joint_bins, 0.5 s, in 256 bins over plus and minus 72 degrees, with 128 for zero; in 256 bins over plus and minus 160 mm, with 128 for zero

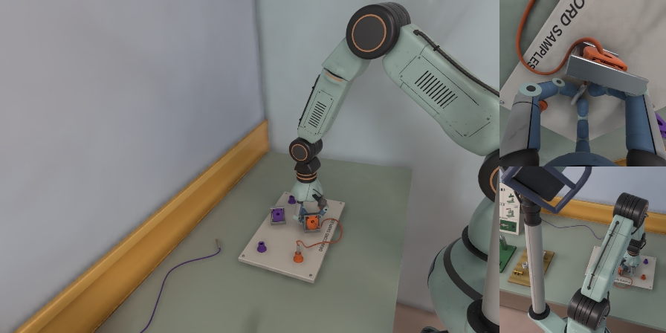R joints -11 37 112 -4 24 -27, 432 87 817, 0 0 -100, 75 66 0, 19, tips 0 -17 133, 15 9 133, -15 9 132. Torso joints 283. Base. Camera -137 689 1460, 72 -51 -47, -62 -78 -10

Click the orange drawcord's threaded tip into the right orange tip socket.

128 129 128 128 127 128 20 128 132 128 125 125 128 132 126 128 128 128 128 128
